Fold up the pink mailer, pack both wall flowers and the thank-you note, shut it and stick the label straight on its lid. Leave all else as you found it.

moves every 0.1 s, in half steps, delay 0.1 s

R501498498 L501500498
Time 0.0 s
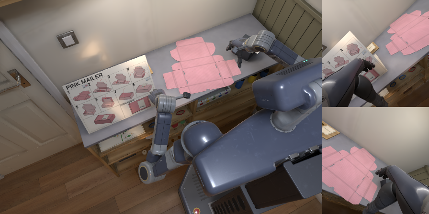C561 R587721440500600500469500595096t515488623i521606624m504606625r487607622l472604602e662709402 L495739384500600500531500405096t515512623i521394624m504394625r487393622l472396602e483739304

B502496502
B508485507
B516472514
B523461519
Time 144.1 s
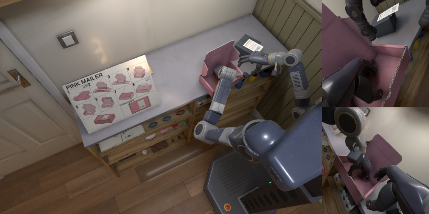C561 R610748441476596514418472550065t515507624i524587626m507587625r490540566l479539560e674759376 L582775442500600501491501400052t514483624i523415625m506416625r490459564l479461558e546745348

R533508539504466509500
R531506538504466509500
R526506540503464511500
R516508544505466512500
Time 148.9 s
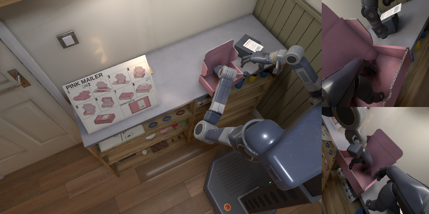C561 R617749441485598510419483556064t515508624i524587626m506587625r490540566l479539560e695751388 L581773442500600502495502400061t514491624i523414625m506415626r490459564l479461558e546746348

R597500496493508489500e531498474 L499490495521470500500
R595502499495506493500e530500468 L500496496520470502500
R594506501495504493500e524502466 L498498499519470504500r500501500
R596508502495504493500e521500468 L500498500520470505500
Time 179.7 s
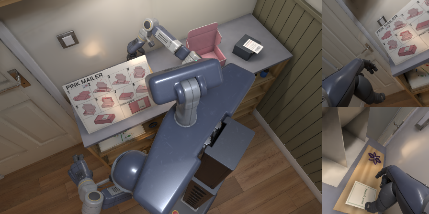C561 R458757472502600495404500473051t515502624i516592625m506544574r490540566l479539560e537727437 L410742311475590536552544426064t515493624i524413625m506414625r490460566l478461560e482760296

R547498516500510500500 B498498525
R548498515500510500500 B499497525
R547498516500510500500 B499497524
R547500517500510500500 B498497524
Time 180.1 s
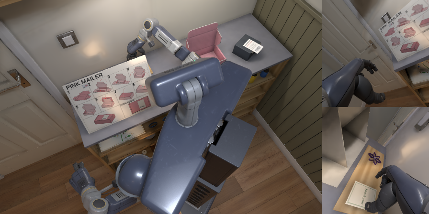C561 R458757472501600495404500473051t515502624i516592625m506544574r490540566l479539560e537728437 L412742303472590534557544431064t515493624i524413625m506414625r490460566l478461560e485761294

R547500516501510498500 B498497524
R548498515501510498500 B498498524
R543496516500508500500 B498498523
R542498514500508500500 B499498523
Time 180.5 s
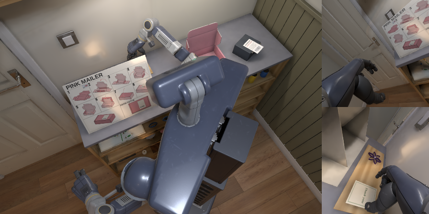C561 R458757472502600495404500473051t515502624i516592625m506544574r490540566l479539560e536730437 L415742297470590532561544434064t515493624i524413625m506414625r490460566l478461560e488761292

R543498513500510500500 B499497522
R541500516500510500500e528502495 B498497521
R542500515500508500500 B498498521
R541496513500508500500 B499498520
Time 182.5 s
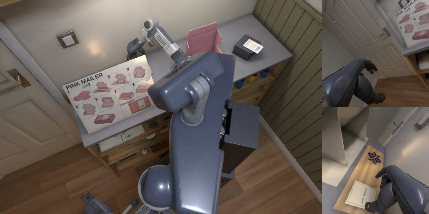C561 R458757472502600495404500473051t515502624i516592625m506544574r490540566l479539560e531735435 L427742275463590524575544451064t515493624i524413625m506414625r490460566l478461560e499760287

B500499501
R503498500
hold
hold
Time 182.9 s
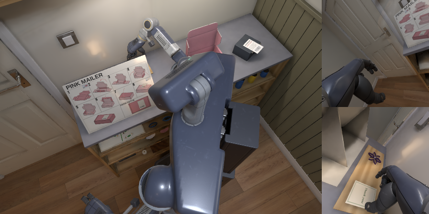C561 R458757472502600495404500473051t515502624i516592625m506544574r490540566l479539560e531735435 L427742274463590524575544451064t515493624i524413625m506414625r490460566l478461560e500760287

R501498496
hold
hold
hold
hold
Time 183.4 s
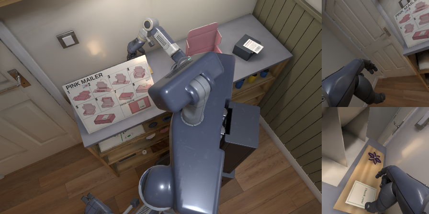C561 R458757472502600495404500473051t515502624i516592625m506544574r490540566l479539560e531735435 L427742274463590524575544451064t515493624i524413625m506414625r490460566l478461560e500760287

Re518484510
Re538464520
Re546452526
Re543448526
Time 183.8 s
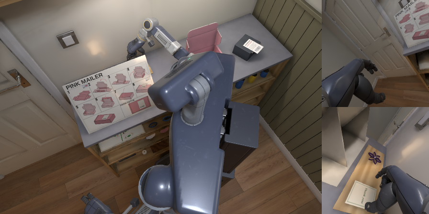C561 R458757472502600495404501473051t515502624i516592625m506544574r490540566l479539560e535731438 L427742274463590524575544451064t515493624i524413625m506414625r490460566l478461560e500760287

Re539444525
R501496498e536438523
Re530436520
Re524430521
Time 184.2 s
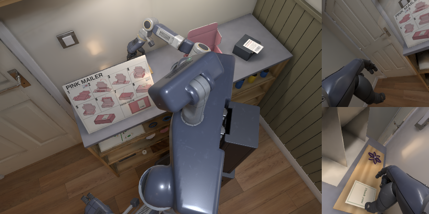C561 R458757472502600495404501473051t515502624i516592625m506544574r490540566l479539560e544719443 L427742274463590524575544451064t515493624i524413625m506414625r490460566l478461560e500761286

Re521428518
Re511428518
Re505428515
Re500430513
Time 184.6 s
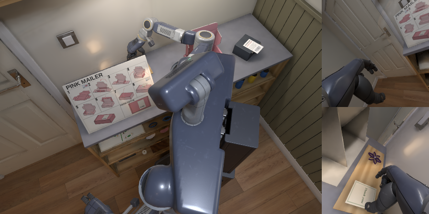C561 R458757472502600495404501473051t515502624i516592625m506544574r490540566l479539560e548703447 L427742274463590524575544451064t515493624i524413625m506414625r490460566l478461560e500760287

Re492426512
Re489430509
Re485438505
hold
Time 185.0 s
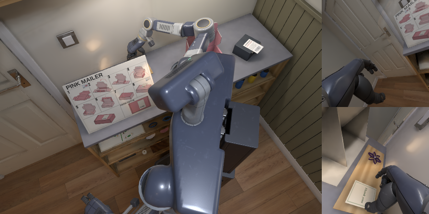C561 R458757472502600495404500473051t515502624i516592625m506544574r490540566l479539560e547687450 L427742274463590524575544451064t515493624i524413625m506414625r490460566l478461560e500760287

hold
hold
hold
R464502480e475496508
R427506462500498500500e443498517
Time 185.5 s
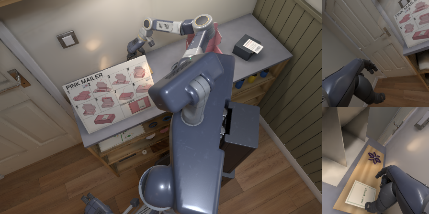C561 R458757472502600495404500473051t515502624i516592625m506544574r490540566l479539560e546683450 L427742274463590524575544451064t515493624i524413625m506414625r490460566l478461560e499761286

R411506453e433498517
R414506456498498499500e434502512
R417506455497498500500e428502510
R417506455499498502500
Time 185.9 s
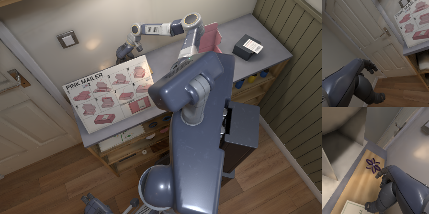C561 R441759464503600494404501471051t515502624i516592625m506544574r490540566l479539560e532682453 L427743274463590524575544451064t515493624i524413625m506414625r490460566l478461560e500760287

R417506455500498500500
R416504454500498500500
R416504454499498502500e421508493
R423506458499498502500e427510490
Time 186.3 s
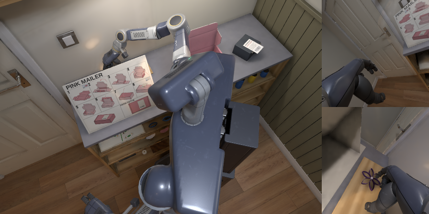C561 R422761454503600492405501470051t515502624i516592625m506544574r490540566l479539560e515684454 L427742274463590524575544451064t515493624i524413625m506414625r490460566l478461560e500760287

R454504474e454508492
R485498490e484504497
Re500502500
hold
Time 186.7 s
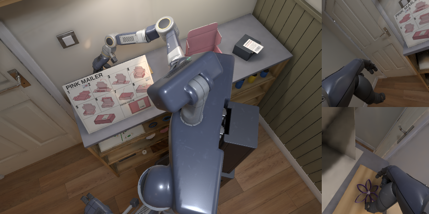C561 R411762449503600492405501469051t515502624i516592625m506544574r490540566l479539560e505685452 L427742274463590524575544451064t515493624i524413625m506414625r490460566l478461560e500760287

R503502500
R503526503500502500500
R503546505500504500500e497526497
R505550504500504500500e494528498 Le498502496
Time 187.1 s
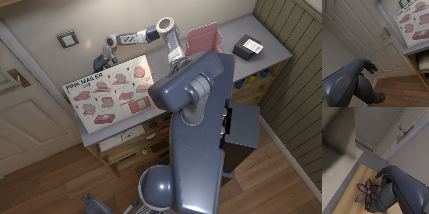C561 R411764449503600492405500469051t515502624i516592625m506544574r490540566l479539560e505687453 L427742274463590524575544451064t515493624i524413625m506414625r490460566l478461560e500760287

R503540500e494528498
R503522497e496516499 Le500504494
hold
R501498498
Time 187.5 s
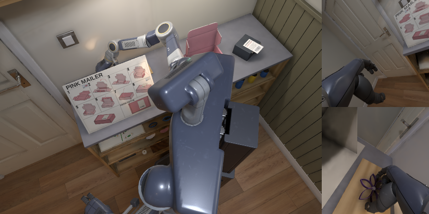C561 R412773450503600491404500471051t515502624i516592625m506544574r490540566l479539560e504692452 L427742274463590524575544451064t515493624i524413625m506414625r490460566l478461560e500761286

hold
Rt500506500i499494500
Rt500514500i499487500
Rt500514500i500487500
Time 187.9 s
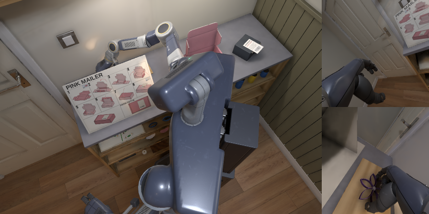C561 R412773450503600492404500471050t515502624i515591625m506544574r490540566l479539560e504692452 L427742274463590524575544451064t515493624i524413625m506414625r490460566l478461560e500760287

Rt500513500i500487500
Rt500510500i500489500
Rt500499500i500499500
Rt501503500i501496500m500500499r500500499l500500499
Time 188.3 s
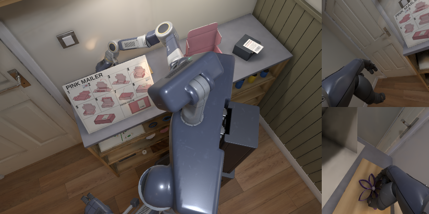C561 R412773450503600492404500471031t515515624i515579625m506544574r490540566l479539560e504692452 L427742274463590524575544451064t515493624i524413625m506414625r490460566l478461560e500760287

Rt501508499i502492499m500500497r500500497l501500497
Rt501510499i501490499
Rt500513498i501488498m500500497r500500497
Rm500500497r500500497l501500497
Ri501488498m500500497
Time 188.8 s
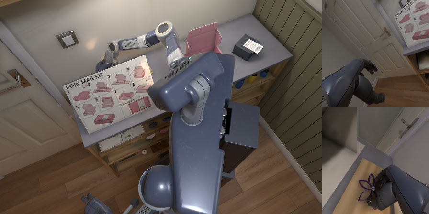C561 R412773450503600492404500471030t515515624i515577625m506544572r490540563l479539557e504692452 L427742274463590524575544451064t515493624i524413625m506414625r490460566l478461560e500760287

Ri501488498m500500497r500500497
Rm500500497r500500497l500500498
R501490498
R503478500m500500497r500501497l500501498
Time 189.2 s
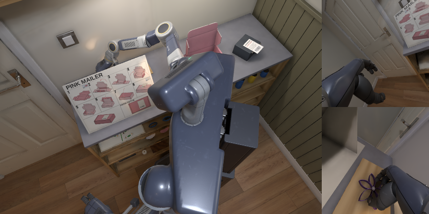C561 R412773450503600492404500471030t515516624i515577625m507544567r491540559l479539554e504692452 L427742274463590524575544451064t515493624i524413625m506414625r490460566l478461560e500760287

R509452502
R519436506t501512499m500500497l500501499e526460506
R542446515e542460507
R567466526m500501498r499501499l500501499e562478508
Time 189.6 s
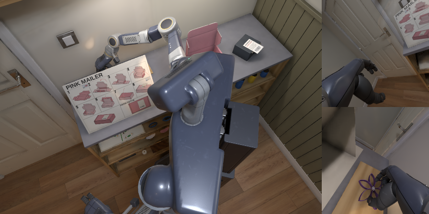C561 R414762451502600492404500471030t515516624i515576625m507544564r491541557l479540552e508686453 L427742274463590524575544451064t515493624i524413625m506414625r490460566l478461560e500760287

R579482533e571492506
R581490535e570494502 Le500502497
R581494535e568494497
R581492535500500500500t501513498i501488498r500502499l500501499e568498495
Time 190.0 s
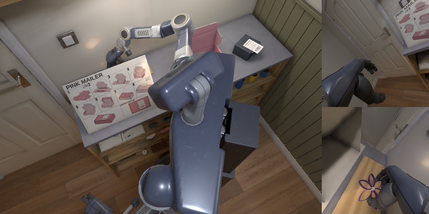C561 R429759458502600492404500471030t515516624i515576625m506545563r490542556l479541551e522683454 L427742274463590524575544451064t515493624i524413625m506414625r490460566l478461560e500760287

R581490535e565500492
R582492533e562502489
R581492535e559502487
R575494530e551500486
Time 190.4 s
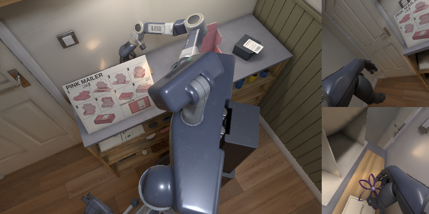C561 R449757467502600492404499471030t515516624i515576625m506545562r490543556l478542550e537683452 L427742274463590524575544451064t515493624i524413625m506414625r490460566l478461560e500760286

R547496519
hold
R501498498500502500500
hold
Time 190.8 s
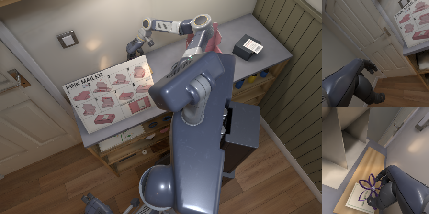C561 R457757471502600492404499471030t515516624i515576625m506545562r490543555l478542550e544683451 L427742274463590524575544451064t515493624i524413625m506414625r490460566l478461560e500760286

hold
R500498497
hold
R497498495500498500500 B500500498
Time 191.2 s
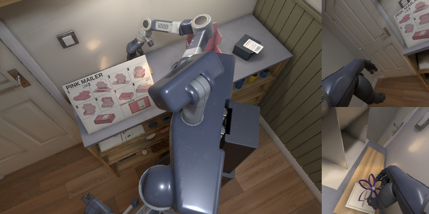C561 R457757470502600492404499472030t515516624i515576625m506545562r490543555l478542550e545683450 L427742274463590524575544451064t515493624i524413625m506414625r490460566l478461560e500760286

R494498495 B500500497
R494498495 B500501496
R492498494500498500500 B500501495
R489498491 B501501493
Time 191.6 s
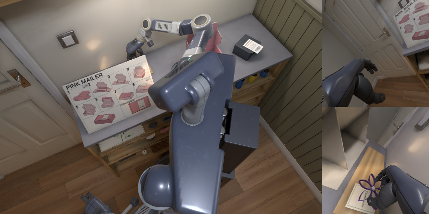C561 R457757470502600491404499472030t515516624i515577625m506545562r490543555l478542550e544683451 L426742275464590524575544450064t515493624i524413625m506414625r490460566l478461560e499760287

R485498490500496500500 B501500492
R484498492 B500501491
R482498490500496500500 B500501490
R482498488500496500500 B501501489
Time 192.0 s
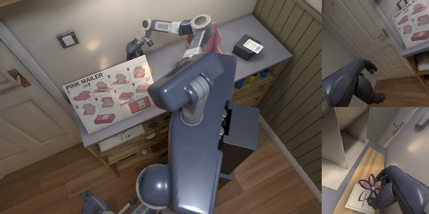C561 R457757470502600491404500472030t515516624i515577625m506545562r490543555l478542550e545683451 L425742278464590525574544448064t515493624i524413625m506414625r490460566l478461560e498760287

R477498487500494500500 B501501488
R474498488502494501500 B501501487
R474498485502494501500e475492506 B501501486
R472498484500494500500e472494507 B501502485
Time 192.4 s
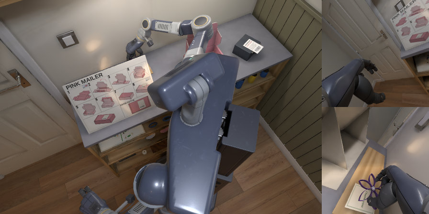C561 R456757470502600492404499472030t515516624i515577625m506545562r490543555l478542550e545684451 L423742281465590526572544445064t515493624i524413625m506414625r490460566l478461560e497760288

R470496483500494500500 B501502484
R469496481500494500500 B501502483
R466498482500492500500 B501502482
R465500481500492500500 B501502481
